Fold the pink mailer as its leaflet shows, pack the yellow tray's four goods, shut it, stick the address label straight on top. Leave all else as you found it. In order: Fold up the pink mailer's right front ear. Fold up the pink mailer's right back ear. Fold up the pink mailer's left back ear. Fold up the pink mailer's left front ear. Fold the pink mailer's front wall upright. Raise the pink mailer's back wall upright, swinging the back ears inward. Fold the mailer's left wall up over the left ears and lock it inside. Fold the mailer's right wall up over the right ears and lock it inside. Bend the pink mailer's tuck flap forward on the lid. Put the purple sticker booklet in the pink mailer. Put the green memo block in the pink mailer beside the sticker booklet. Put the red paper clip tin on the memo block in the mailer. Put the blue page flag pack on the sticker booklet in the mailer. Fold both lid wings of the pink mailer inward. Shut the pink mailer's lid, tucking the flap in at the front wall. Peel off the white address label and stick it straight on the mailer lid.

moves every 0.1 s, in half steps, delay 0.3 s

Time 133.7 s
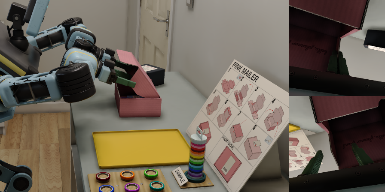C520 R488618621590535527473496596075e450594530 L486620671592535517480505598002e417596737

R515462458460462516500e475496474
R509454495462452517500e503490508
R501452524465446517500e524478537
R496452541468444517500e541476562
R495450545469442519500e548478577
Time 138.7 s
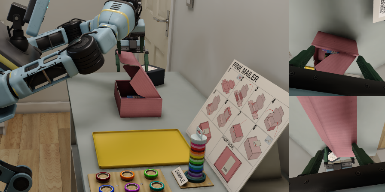C520 R485599656504591542401510487075e453584572 L489628678506590458599500516110e419600736

L500516500
L500514500
hold
hold
R502512499500498503500
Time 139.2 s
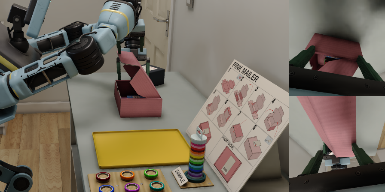C520 R485598656504591541401511487075e453585572 L490634676507590458599499515109e420601736

R500522497500496503500
R503528498500496503500
R503526498500496503500
R504528499498498504500
R504528499498500504500
R507528499500500503500
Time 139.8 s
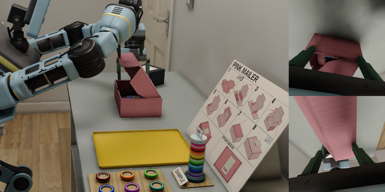C520 R485603656501591541402508484075e455588571 L490634676507590457599499515109e420601736

R511526501500500503500
R514526502500500503500
R514526502498500504500
R517526502498500504500
R520524502500500503500
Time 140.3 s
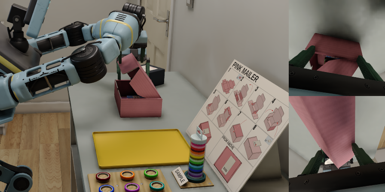C520 R487610656497591541401504484076e456592571 L490634676507590457599499515109e420601736

R522520503500500503500
R520520502
R511524501498500501500
R500530500e503508488
R492532499
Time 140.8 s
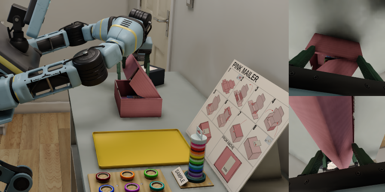C520 R491615656494591540401500484076e457595574 L490634676507590457599499515109e420601736

R490530497
R489536499
R486536498498500501497
R483534498500500503496
R483534498500500503509
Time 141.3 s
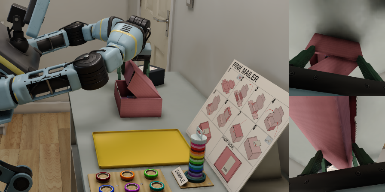C520 R489622656494591541401501484076e458598570 L490634676507590457599499515109e420601736

R480530498
R478528497
R475526497
R475528497
R482528499
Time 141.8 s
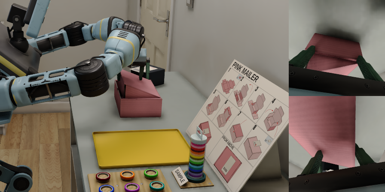C520 R485627655497591541401504485077e459601565 L490634676507590457599499515110e420601736

R488524501
R493520501
R496518501
R500514500
R500506500
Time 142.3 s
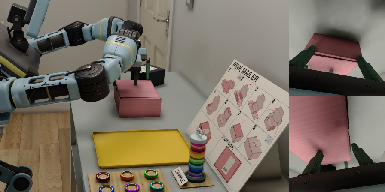C520 R481633655495591541401501484075e460604563 L489634676507590457599499515110e420601736

R500488500e498488504
R500466500e496474511
R501450502e493468511
R500450503
R501470502
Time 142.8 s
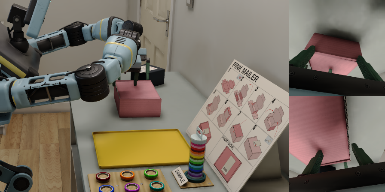C520 R481631654494591540401501484075e460604563 L490634676507590457599499515110e420601736

hold
hold
hold
hold
hold
R503502500
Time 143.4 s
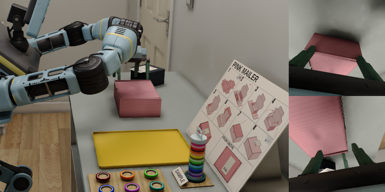C520 R481623655494591540401500484075e459598565 L490634676507590457599499515110e420601736

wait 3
R518494494499500496460 L500492510503498500460
R537484489501500489460 L495470519508494497460
R556472481503500485460 L485446530518484484460
R568464477502500480472 L474438538529474472460
R574462475503502478500 L469446542535470467461
R574464475503502478500 L468460540538468465500e461474528
R562470479504500482500 L472472539538466465500e477502523
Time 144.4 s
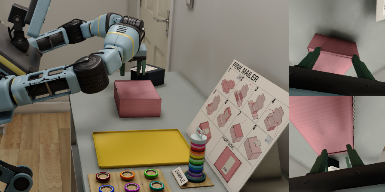C520 R490619652502591541402509484035e458596564 L487626681517593467597490522068e413594740

R545478485503500488500 L478478543538466465500e490508513
R525488493 L484484548540466464500e488492507
R509496498500500497500 L487488548538466465500
R500500500 L492496545535470467500
L497502538531474471500
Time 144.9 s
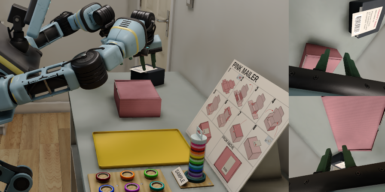C520 R506611646517588544404525486028e457593565 L480617692552585511576449539036e406591746

L500504523518484484500
L499500508506494495500
hold
hold
hold
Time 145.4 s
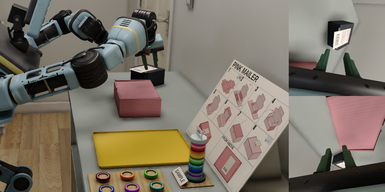C520 R507610646517588544404526485028e457593564 L479617701564564542552423538036e406589745

hold
R498500501
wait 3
L507518505512500483500
L512534509526500465500
L513542510531500455500e516526498
L513542510533500451500e522528493
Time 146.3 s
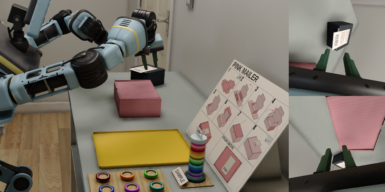C520 R506610646517588544404526486028e457593564 L478617702564564543552423537036e406589745

L518546514533500454500e529534488
L526546517528500461500
L534536524517502476500
L538522526
L534510524
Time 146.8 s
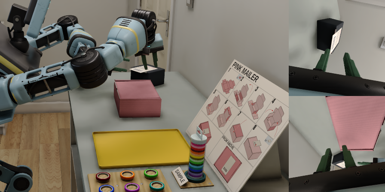C520 R506610646517588544404526486028e457594565 L483629705581517556513401511036e412599743

L526506517
L516502510
hold
hold
hold
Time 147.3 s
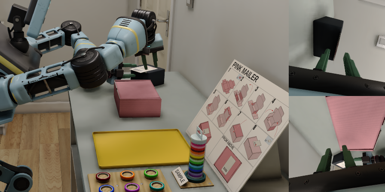C520 R506610646517588544404526486028e457593565 L491633711582509556506400506036e413602744

L500498500500500500464
hold
hold
hold
hold
hold
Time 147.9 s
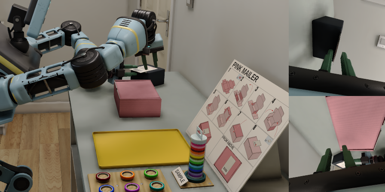C520 R506610646517588544404526486028e457594565 L492633711582509556506400506008e412602745

L494492499498500501500
L488474497497500505500e488478504
L477452493491500515500e478460507
L466436486484500528500e467452513
L467432465480506536500
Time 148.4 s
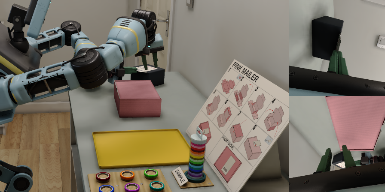C520 R506610646517588544404526486028e457594565 L492633711582509556506400507000e412602745

L481442436480514539500e494470492
L495450415481520538500
L501456408481524538500
L500460403483524531500e531482458
L499470399486526521500e536498459
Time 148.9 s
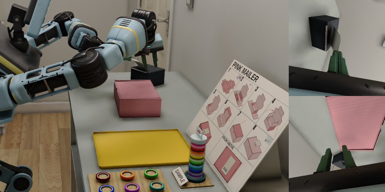C520 R506610646517588544404526486028e457594565 L484616701579541546536409520000e408590744

L503484396490528510500
L503498394495528494500
L501510395498526478500
L501524400503526465500
L502534405504524456500e533522464
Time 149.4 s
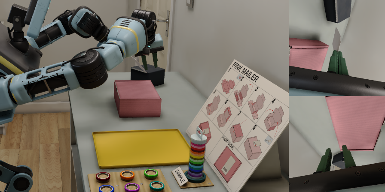C520 R506610646517588544404526486028e457594565 L484608673577561521558420518000e416587733

L500538406506524452500e535524457
L496534414505522455500e534524453
L494528431504518463500
L495516455501512476500
L498508481501506489500
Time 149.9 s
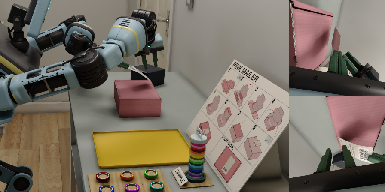C520 R506610646517588544404526486028e457593565 L484614649595532504532406506000e424592724

hold
hold
hold
hold
L501500502
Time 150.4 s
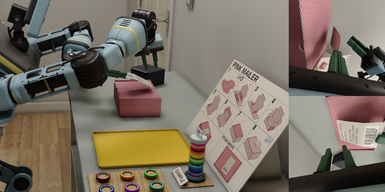C520 R506610646517588544404526486028e457593565 L483618639599514495514401502000e428596717

L502500503
hold
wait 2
L500514497
R500502500 L502530496
R502518499 L501540494
